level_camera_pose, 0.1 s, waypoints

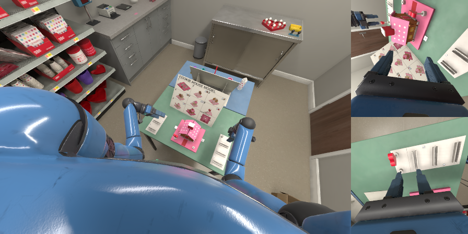R 383 791 272, -1 100 0, -47 -1 -88, 36. L -108 720 411, 80 60 -3, -57 77 29, 80. Base. Camera 913, 0 87 49, 100 0 0
R596698318499600500453499412036 L473680353580560497443577529080 B500500500

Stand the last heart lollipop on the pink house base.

R606699322500600500453500412036 L473680352579561496443576530080
